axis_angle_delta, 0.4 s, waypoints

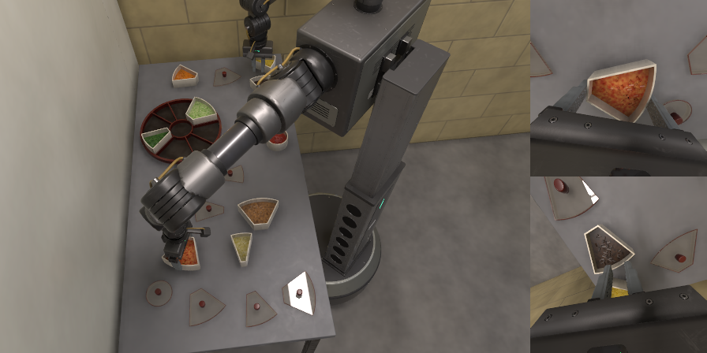R 493 -107 104, 0 0 -100, 82 58 0, 22. L 200 610 37, 0 0 -100, -46 89 0, 97. Base. Camera -325 845 1257, 35 -42 -84, -77 -63 0

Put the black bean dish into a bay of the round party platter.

right position: 0.0 -0.4 -0.1; rotation: 0.00 0.00 1.00 13.1; gripper: 1.8
left position: 0.2 -0.1 3.8; rotation: 0.73 -0.61 -0.30 0.1; gripper: 8.7
base: 0.0 0.0 -0.1
